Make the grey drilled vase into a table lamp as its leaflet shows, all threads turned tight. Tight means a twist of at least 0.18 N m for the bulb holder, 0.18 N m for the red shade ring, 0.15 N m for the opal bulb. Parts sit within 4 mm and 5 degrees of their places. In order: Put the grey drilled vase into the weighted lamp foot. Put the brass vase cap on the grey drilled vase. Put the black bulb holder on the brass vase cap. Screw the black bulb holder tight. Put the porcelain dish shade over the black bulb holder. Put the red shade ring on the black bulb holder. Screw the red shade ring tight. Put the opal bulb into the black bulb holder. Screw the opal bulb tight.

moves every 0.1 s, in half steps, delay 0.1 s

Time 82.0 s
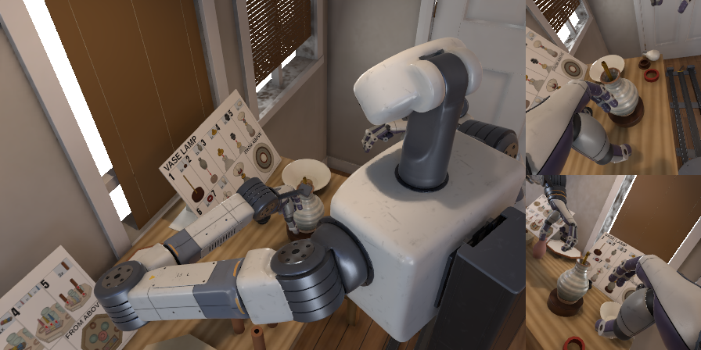C543 R562710493444581482417445509062t515508624i524585626m506586625r490540566l478539559e633723436 L501722443527596497486501401060t515491624i523415626m506416626r490460566l478461560e422676364

L499552418502536523500
L501560423505536522500
L500566429506534520500e500506458
L499572440509532519500
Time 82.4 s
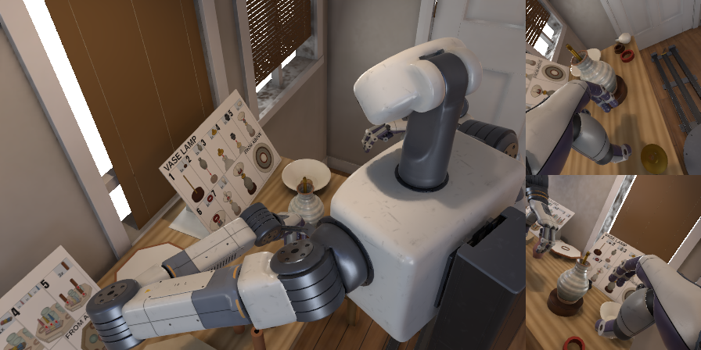C543 R562710493444581482417445509062t515508624i524585626m506586625r490540566l478539559e633723436 L500735427510599496461500408060t515491624i523415626m506416626r490460566l478461560e421677355

L500574449507528519500
L500570462507522514500
L501562474504516511500
L501546485502510505500
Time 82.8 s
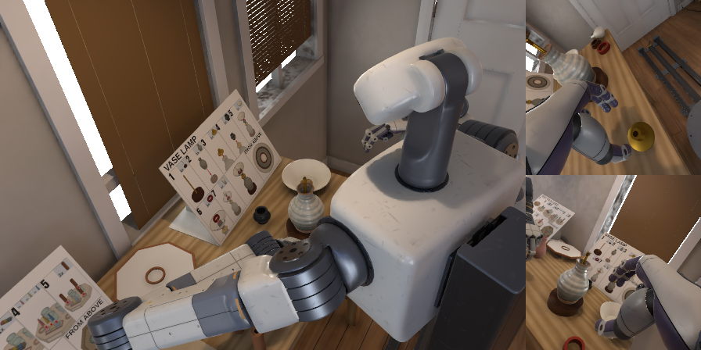C543 R562710493444581482417445509062t515508624i524585626m506586625r490540566l478539559e633723436 L500747420501600499448500414060t515491624i523415626m506416626r490460566l478461560e423680350

L501530494
L500514500
hold
hold
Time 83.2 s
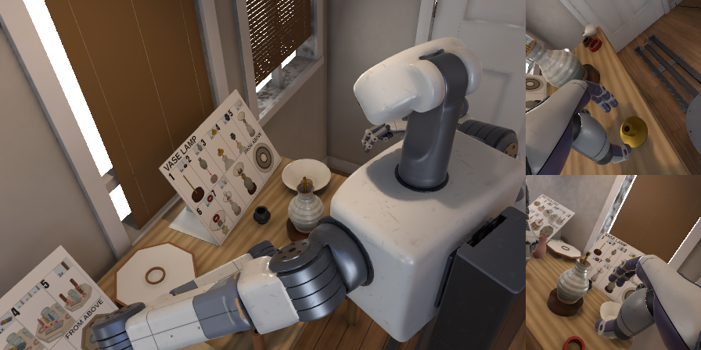C543 R562710493444581482417445509062t515508624i524585626m506586625r490540566l478539559e633723436 L500750420500600499447500415060t515491624i523415626m506416626r490460566l478461560e423682349

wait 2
L500504500t500495500i500504500m500505500
L500510500502500501500
L500520500t500495500i500505500m500505500
L499526502t500496500i500505500m500505500
L499534502t500496500i500505500
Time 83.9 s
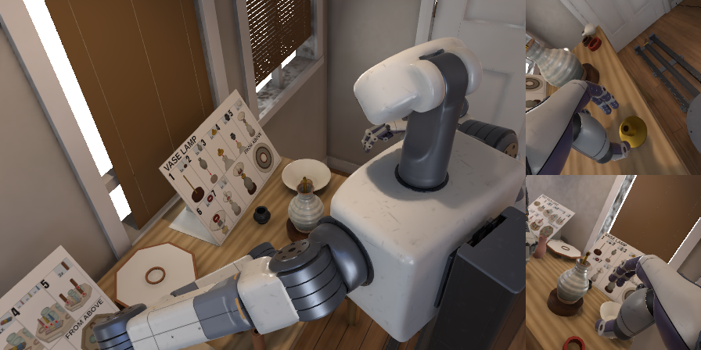C543 R562710493444581482417445509062t515508624i524585626m506586625r490540566l478539559e633723436 L500752420500600500447500415050t515486624i523420626m506421626r490460566l478461560e424684349

L500536500t500501500i500501500m500501500
L500534500t500494499i500503499m500504499r500500499l501500499
L500530500t500498500i500501500m500501500r500499500l501500500
L500522500t500494499i500504499m500503499r500499499
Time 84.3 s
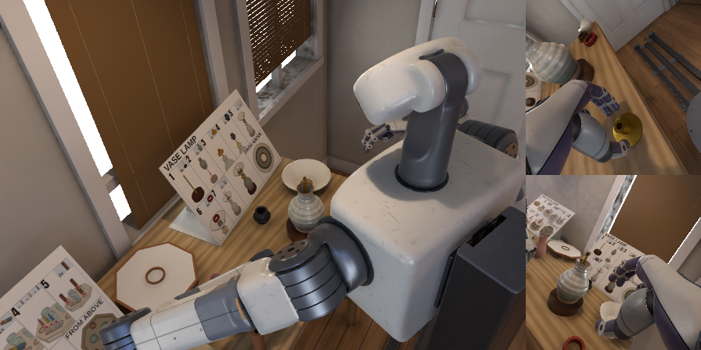C543 R562710493444581482417445509062t515508624i524585626m506586625r490540566l478539559e633723436 L500759420500600500447500415042t515482624i523424625m506425625r490460566l479461559e426687349

L500516500t500501500i501500500m500499500r500500501
Le499498506
hold
Li500499500
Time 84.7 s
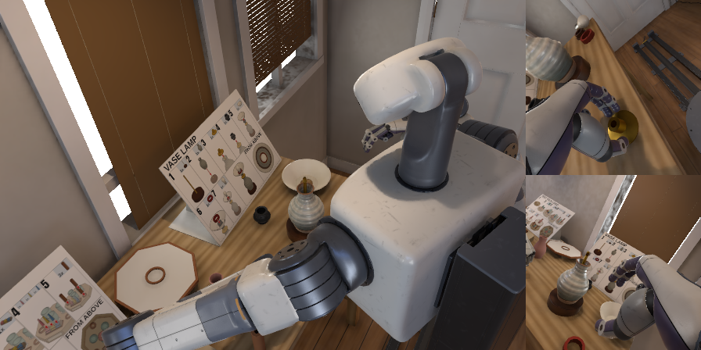C543 R562710493444581482417445509062t515508624i524585626m506586625r490540566l478539559e633723436 L500762420500600500447500415041t515482624i524425625m506425625r490460566l479461560e426687350

hold
hold
Lt500496500i500504500m500505500
hold
Lt500496500i500504500m500505500
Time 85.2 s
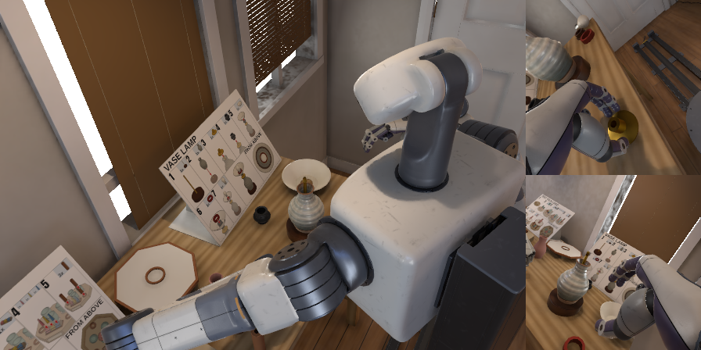C543 R562710493444581482417445509062t515508624i524585626m506586625r490540566l478539559e633723436 L500762420500600500447500415035t515479624i524428625m506429625r490460566l479461560e426687350

Lt500497500i500504500m500505500
Lt500497500i500504500m500505500
Lt500497500i500504500m500505500
Lt500497500i500504500m500505500
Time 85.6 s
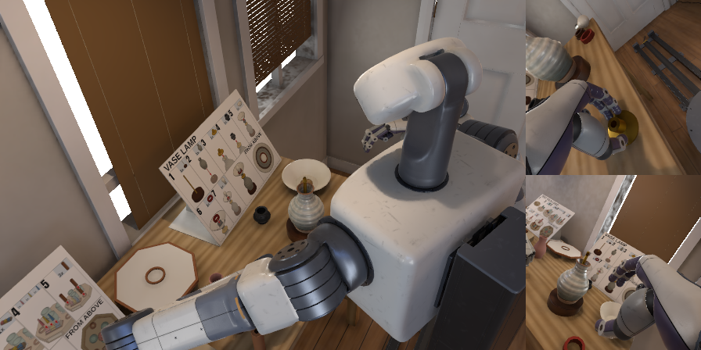C543 R562710493444581482417445509062t515508624i524585626m506586625r490540566l478539559e633723436 L500762420500600500447500415026t515475624i524433625m506435625r490460566l479461560e426687350

Lt500497500i500504500m500505500
Lt499496500i500504500m500505500
Lt499502500i500504500m500505500
Li500504500m500505500
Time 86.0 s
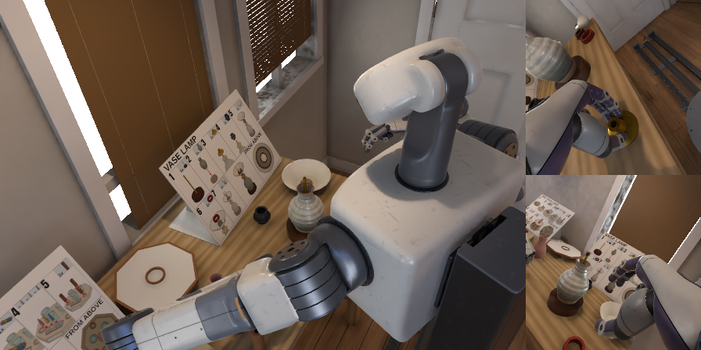C543 R562710493444581482417445509062t515508624i524585626m506586625r490540566l478539559e633723436 L500762420500600500447500415019t515473624i524437625m506440626r490460566l479461560e426687350

Lt500503500i500504500m501500500
Li500504500
Li500504500
Li500504500m500499500
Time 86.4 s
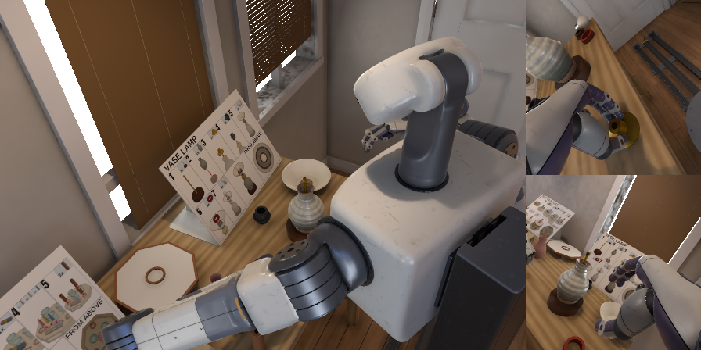C543 R562710493444581482417445509062t515508624i524585626m506586625r490540566l478539559e633723436 L500762420500600500447500415019t515476624i524442625m507440626r490460566l479461560e426687350

Li499505500
Li499505500
Lt501495499i499501499m500503499r500500499
Lt501492499r500500497l500500498
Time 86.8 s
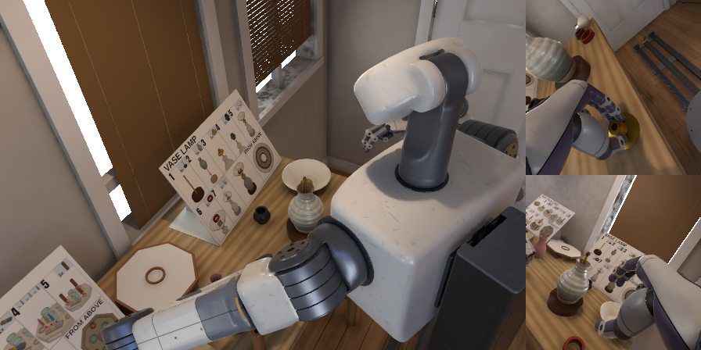C543 R562710493444581482417445509062t515508624i524585626m506586625r490540566l478539559e633723436 L500762420500600500447500415017t515476624i524444625m507442625r490460566l479461559e426687350

hold
L500498500i499503499m499502499r500500497l500500497
L500492500t500495499i499505499m499503499r500500497
L500482500t500494499i499506498l500500498
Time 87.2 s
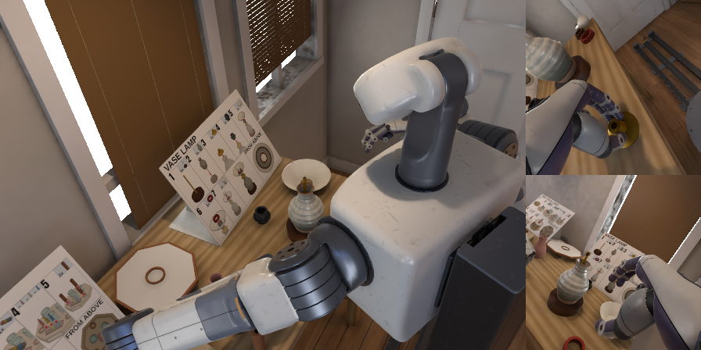C543 R562710493444581482417445509062t515508624i524585626m506586625r490540566l478539559e633723436 L500761420500600500447500415016t515473624i523443626m506442625r491460562l479461556e426687350

L501470503t500493499m500503499r500500497l500500498
L501454503500502500500t500492499i499506498m500504499r500500497l500499498
L501438507500504500500t501491498l501499498
L503422512500506500500r499499498l500499498
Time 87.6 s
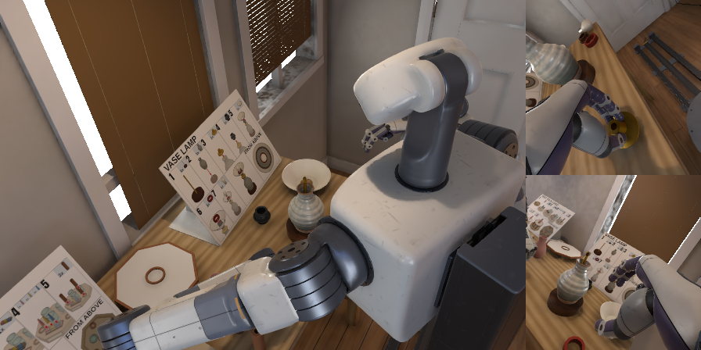C543 R562710493444581482417445509062t515508624i524585626m506586625r490540566l478539559e633723436 L500753420500600500446500416015t514474624i524444625m506443625r491460559l479460554e424683350

L504410520500506500500t501489497m500504498l500499498
L504404529500508500500i499507498m500505498r500499498
L506400538500508500500t501488498l500499498
L509404546500510500500r500499499e488440563
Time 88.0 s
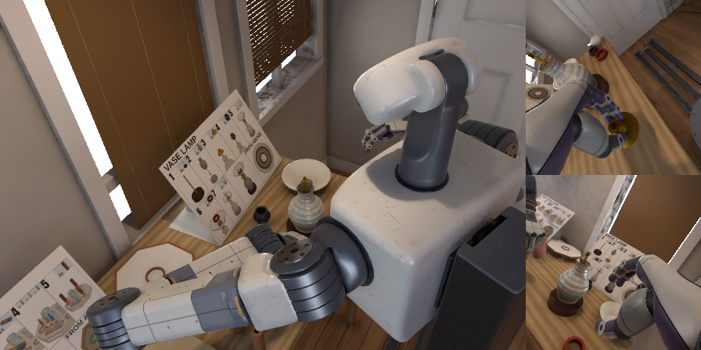C543 R562710493444581482417445509062t515508624i524585626m506586625r490540566l478539559e633723436 L500736425500600501443501418014t514473624i524444626m506443625r490459557l478459552e421675356

L510408553498510499500t501488497
L510414562500510500500
L511418570500510500500r500499499
L513426575500510500500
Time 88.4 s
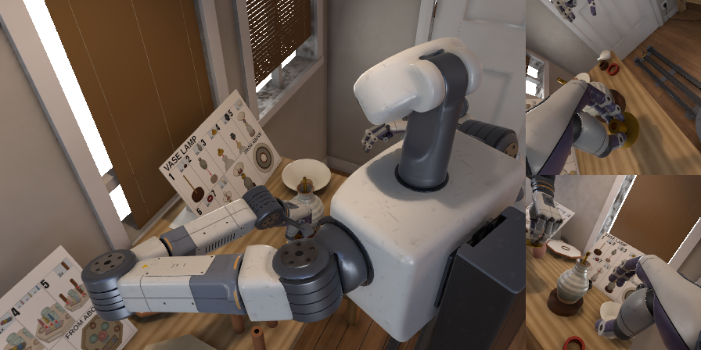C543 R562710493444581482417445509062t515508624i524585626m506586625r490540566l478539559e633723436 L503720436500600501437500422014t514473624i524444626m506443625r490458556l478458551e420664369

L514430582500510500500
L515438586500510500500
L516444594500510500500
L518452599500510500500
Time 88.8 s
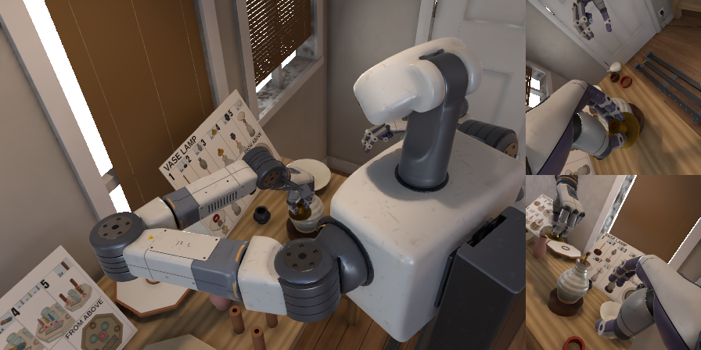C543 R562710493444581482417445509062t515508624i524585626m506586625r490540566l478539559e633723436 L505707452500600500432500426014t514473624i524444626m506443625r490458556l478458551e424656384

L518460602500510500500
L517470596502508501500e540482574
L513484581500506500500e534492558
L509498560503504499500e527496541
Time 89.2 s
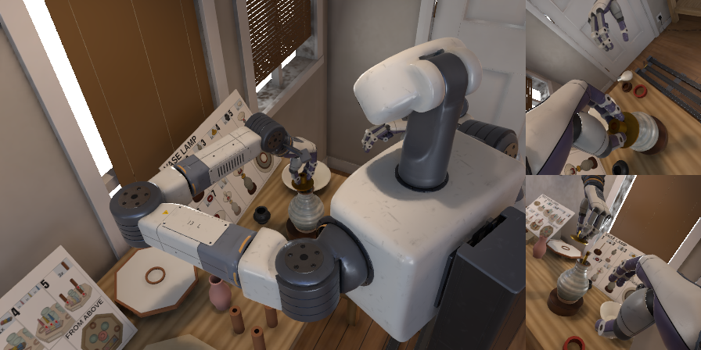C543 R562710493444581482417445509062t515508624i524585626m506586625r490540566l478539559e633723436 L508702470500600500428500430014t514473624i524444626m506443625r490458556l478458551e431653398

L505510540501504498500e519506526
L503516521e509508513
L500514509e506508507
L499510502502500501500e502510501
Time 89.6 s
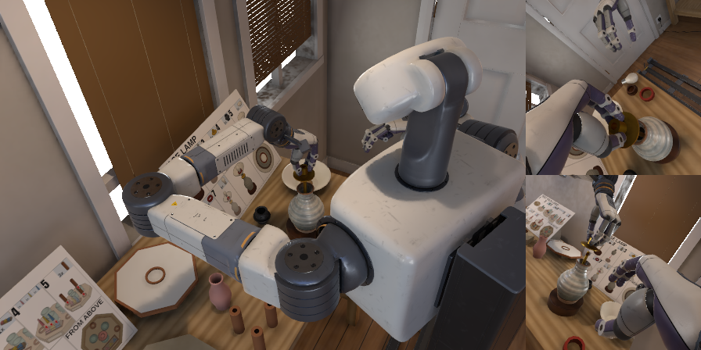C543 R562711493444581482417445509062t515508624i524585626m506586625r490540566l478539559e633723436 L509704476500600500427500432014t514473624i524444626m506443625r490458556l478458551e433654401

L500504500e502506501
Le500500500
hold
L500500500
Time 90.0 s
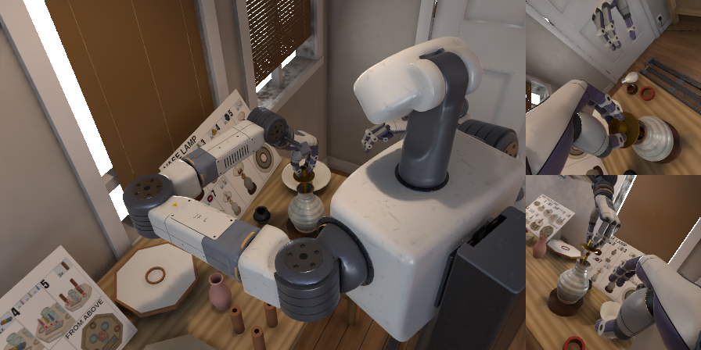C543 R562711493444581482417445509062t515508624i524585626m506586625r490540566l478539559e633723436 L509704476500600501427500432014t514473624i524444626m506443625r490458556l478458551e433655401

hold
L502502501
L504504502503500499500
L504508502
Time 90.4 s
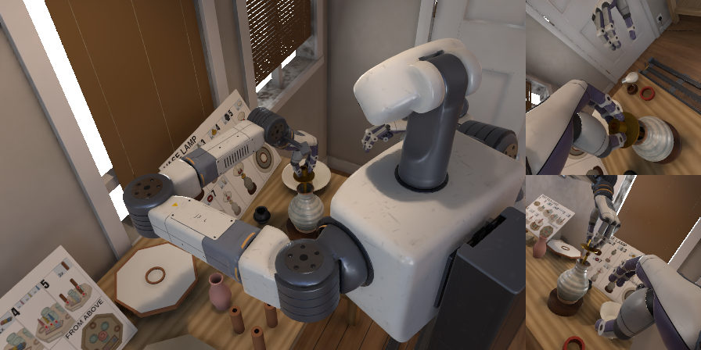C543 R562710493444581482417445509062t515508624i524585626m506586625r490540566l478539559e633723436 L510705476500600502427501432014t514473624i524444626m506443625r490458556l478458551e433655401

L504510502503500499500
L501510503
L499510502t502489497m500506497r499499500
L500512500
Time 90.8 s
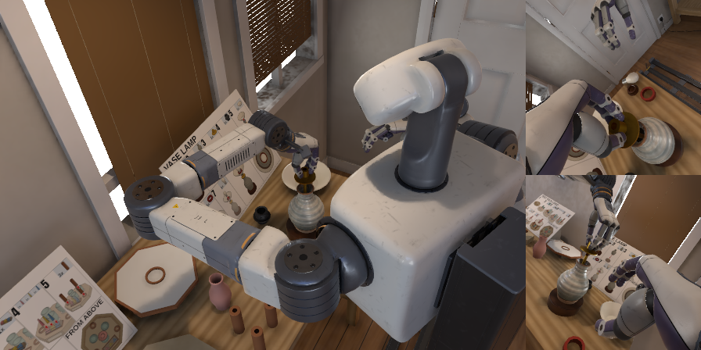C543 R562710493444581482417445509062t515508624i524585626m506586625r490540566l478539559e633723436 L510707476501600502427502432014t515473624i524444626m507444625r490457556l478458551e433656401

L500514500
L500520500
L500524500
L500530500
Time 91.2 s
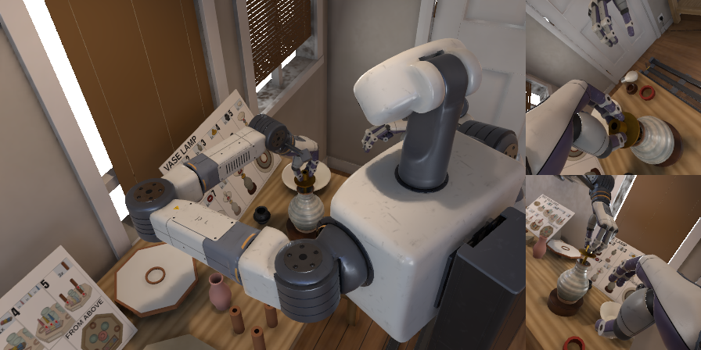C543 R562710493444581482417445509062t515508624i524585626m506586625r490540566l478539559e633723436 L510711476501600502427502432014t515473624i524444626m507444625r490457556l478458551e433658401

L500530500
L500528500
L501522498
L500514500
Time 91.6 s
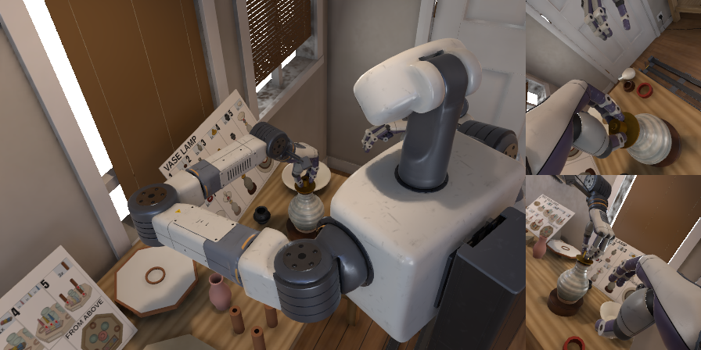C543 R562710493444581482417445509062t515508624i524585626m506586625r490540566l478539559e633723436 L510716476501600502427502432014t515473624i524444626m507444625r490457556l478458551e434661401

L500508500
L500504500
hold
hold
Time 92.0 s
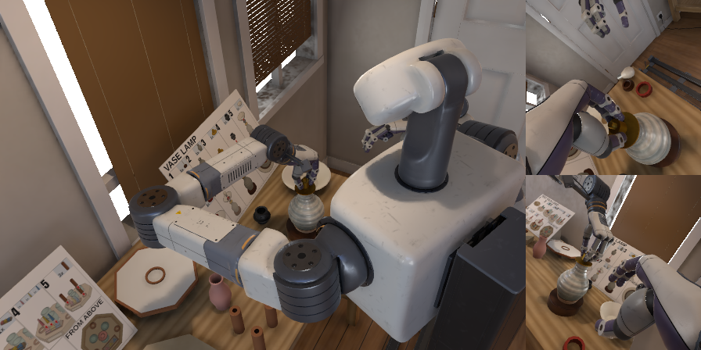C543 R562710493444581482417445509062t515508624i524585626m506586625r490540566l478539559e633723436 L510717476501600502427502432014t515473624i524445626m507444625r490457556l478458551e434662401

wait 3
L500502500
hold
hold
R496500500500498500500t500504500i500499500m500498500 L500500500t501494499i499503499m499503499
R491500500t500514499i500494499m500494499r500500498l501500499 L500498500t500500501i500499500m500500501
R491500500501498498500t500505500i500498500m500498500r500500499l501500500 Lt500502500i500498500m500498500
Rt501514499i500492500m500492499r500500498l500500499 L500498500t500504500i500496500m501496500
Rt500495500i500500501m500500501r500500501l500500501 L500494500t500509499i500488500m500487499r500501502l500501501
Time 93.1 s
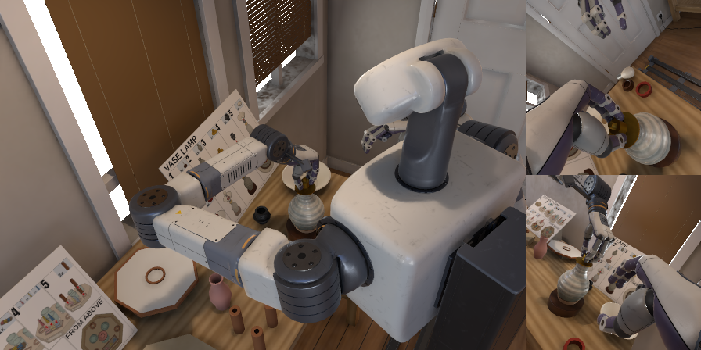C543 R560710493445582481416446508048t515518624i524581625m506581625r490540565l479539559e633723437 L510716476501600502427502432019t515476625i524442626m507442625r490457556l478458551e434662401

R494498499500498500500i500501500 L500486500i500485500m500485500r500500504l501503503
R463496498502488496500 L500476500t500502500m499489500r500501504l500501504
R428494499504476491500m500501500 L499468497t500497500r500502506l500501503
R397492498507466486500 L490460493499496497500r500502505l501501505
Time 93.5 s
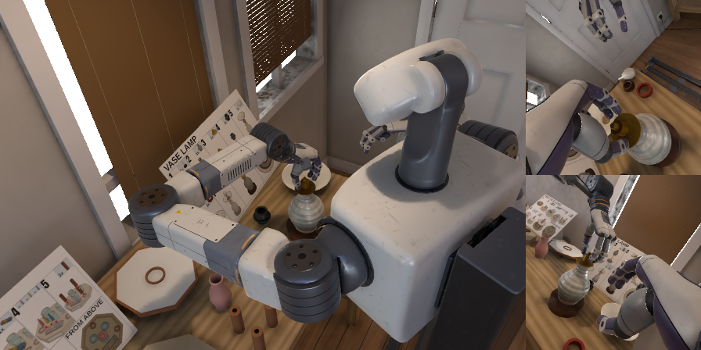C543 R554710493448583478415447501054t515513624i524581626m506581626r490540566l479539559e631722443 L510712476500600502427502432039t515481624i524428626m506427625r490459561l478460555e434660401

R385492499509462482500 L479454488498490495500r500501504
R382490497510462483500 L468454478498484490500l501500504e470476460
R381488495511462485500 L459456470498480486500m500501500r500500502
R382490493513462486500e392474593 L445464461498474481500
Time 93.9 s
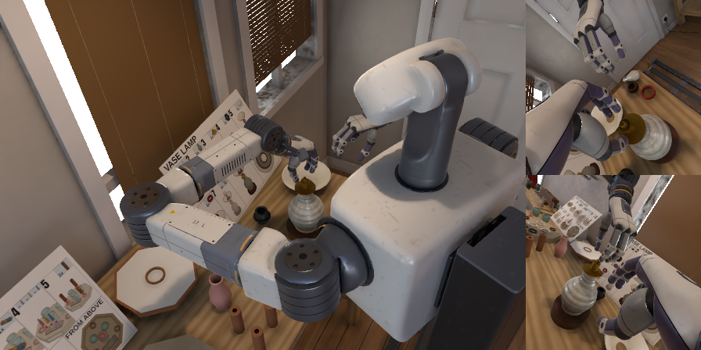C543 R536709492463589473412457480054t515513624i524582625m506581626r490540566l479539559e619717464 L506705473504600502432504427037t515479624i524427626m506427625r490460565l479461559e429656395

R382492493513462486500 L437468455498470477500
R382496493512460488500 L431472450499468475500
R385502495514460489500 L430472447499468475500
R394512494516460490500 L430472447500468476500
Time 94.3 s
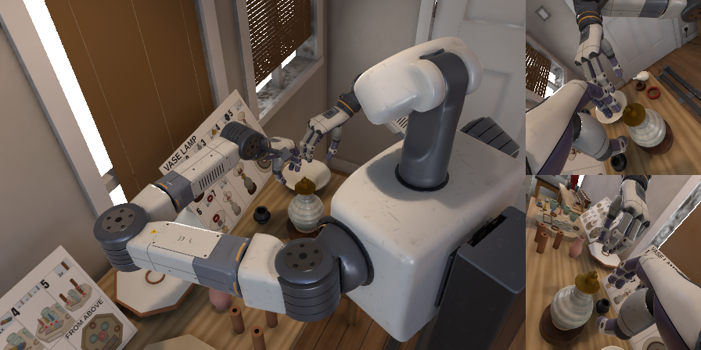C543 R515708491478593472417467455054t515513624i524582625m506581626r490540566l479539559e597711478 L495699465518598503448512415036t515479624i524427626m506428625r490460566l479461560e421657376

R403520494518462491500 L432472448502466477500
R410530493518462491500 L432474448505466476500
R415540493517462492500 L432472448505466476500e489492378
R421550494519462493500 L433474446507468477500
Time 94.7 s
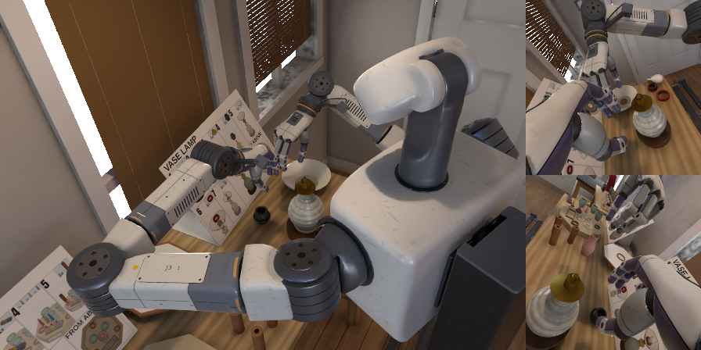C543 R495713490492598479432479430054t515513624i524582625m506581626r490540566l479539559e577704483 L481693454534593512474521406036t515479624i524427626m506428625r490460566l479461560e417658354

R427560495518462495500 L433472446507468477500
R435568493520462496500e425466500 L433474446508466477500
R440576492519462498500e439458507 L434474447510466478500
R450584494518464500500e450454512 L440476450511468481500
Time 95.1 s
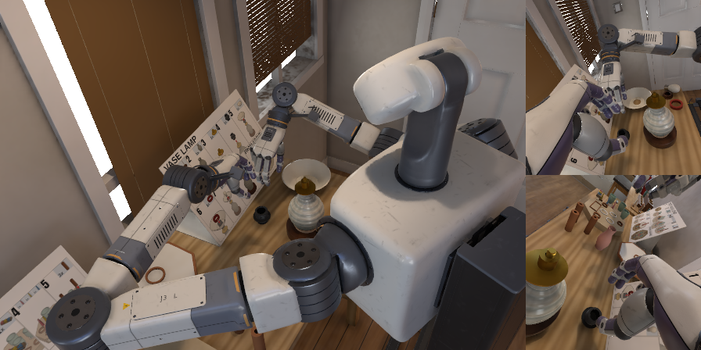C543 R484724489498599488449489415054t515513624i524582625m506581626r490540566l479539559e563698484 L470688446542588523495528404036t515479624i524427626m506428625r490460566l479461560e420656331

R460590496516466499500e452460504 L446478455510474483500
R472586498513474500500e457480493 L464486470508482488500
R479574497511480501500e463494485 L481494484503490493500
R489552499
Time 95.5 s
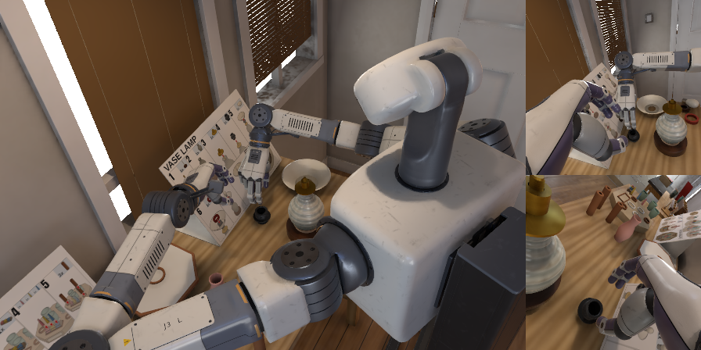C543 R476742489501600499469499405054t515513624i524582625m506581626r490540566l479539559e554692483 L461684438546581536514534407036t515479624i524427626m506428625r490460566l479461560e424654318

R495532502504496502500 L497500501
R499516502
hold
hold
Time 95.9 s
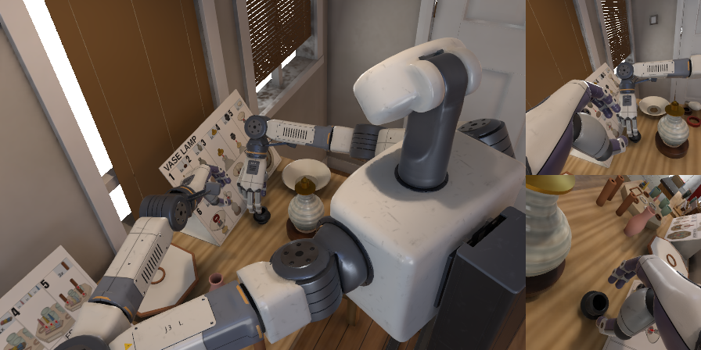C543 R476746489500600500471500404054t515513624i524582625m506581626r490540566l479539559e553693482 L461684438546581536514533407036t515479624i524427626m506428625r490460566l479461560e424654318

hold
hold
R500506500
R501514498
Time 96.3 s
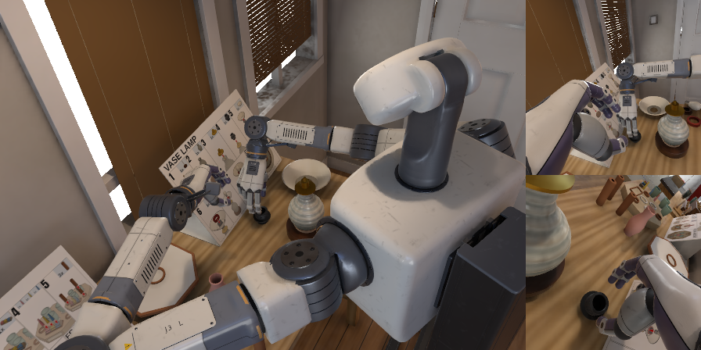C543 R476746489500600500470500404054t515513624i524582625m506581626r490540566l479539559e553693482 L461684438546581536514533407036t515479624i524427626m506428625r490460566l479461560e424654318

R499528497500498500500
R499536497
R498542499
R500542500
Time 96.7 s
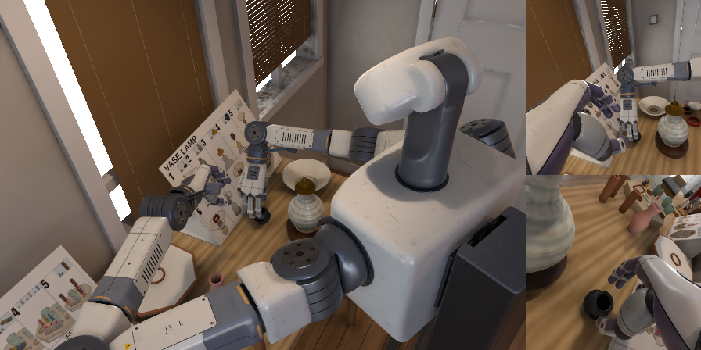C543 R475752488500600500471500404054t515513624i524582625m506581626r490540566l479539559e551694480 L461684438546581536514533407036t515479624i524427626m506428625r490460566l479461560e424654318

R500532500
R500522500
R500510500
hold
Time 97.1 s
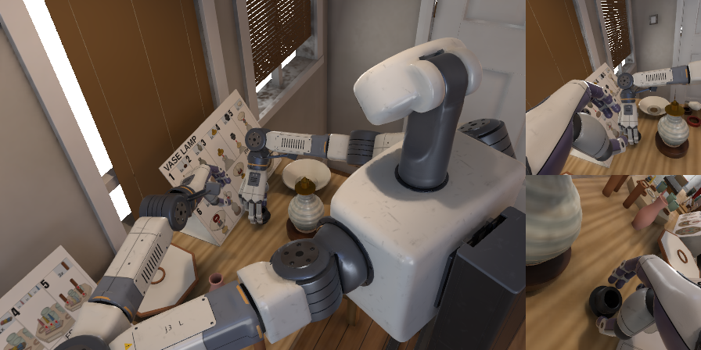C543 R475757488500600500471500404054t515513624i524582625m506581626r490540566l479539559e550695478 L461684438546581536514533407036t515479624i524427626m506428625r490460566l479461560e424654318

hold
hold
Rt500506501i500495500m500495500
hold
Rt500505500i500495500m500494500
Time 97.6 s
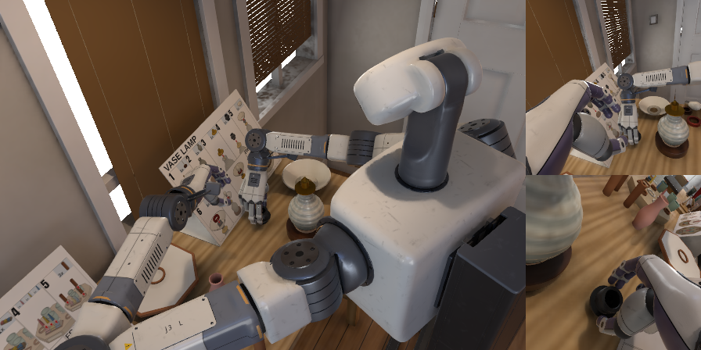C543 R475757488500600500471500404046t515517625i524578626m506578626r490540566l479539559e550695478 L461684438546581536514533407036t515479624i524427626m506428625r490460566l479461560e424654318

Rt500504500i500495500m500494500
Rt500504500i500495500m500494500
Rt500504500i500495500m500494500
Rt500505500i500495500m500494500
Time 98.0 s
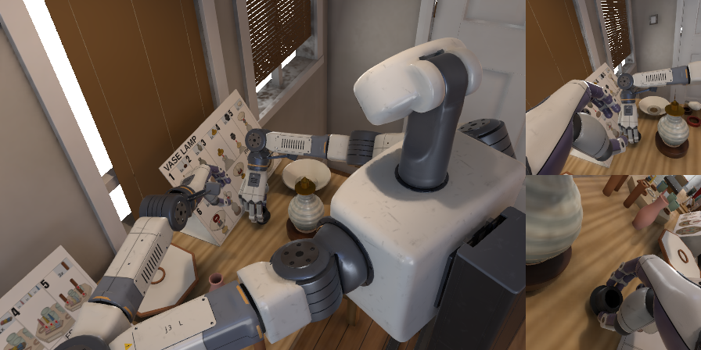C543 R475757488500600500471500404035t515521625i524572626m506571626r490540566l479539559e550695478 L461684438546581536514533407036t515479624i524427626m506428625r490460566l479461560e424654318

Rt500501500i500495500m500494500
Rt500502499i500499499m500498499
Rt500511498i499496499m500496498r500500498l500500499
Rt501520495i499494498m500493497r500500497l500500497
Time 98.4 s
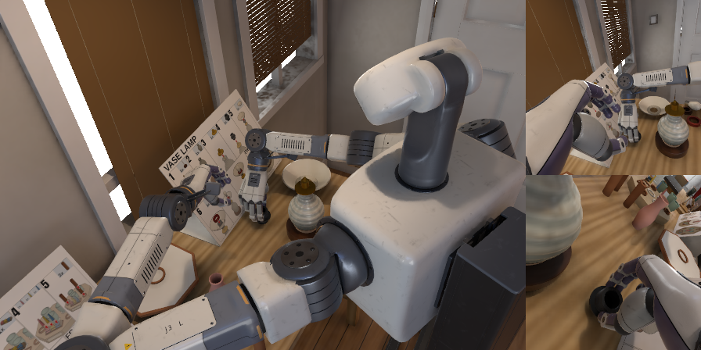C543 R475757488500600500471500404032t515522624i523570625m506569626r490540565l478539559e550695478 L461684438546581536514533407036t515479624i524427626m506428625r490460566l479461560e424654318

Rt502524494i499490498m500490496l501500497
Rt502522494r500500497
R500494500i499489498m499489496r500500497l501501498
R500488500l501501498
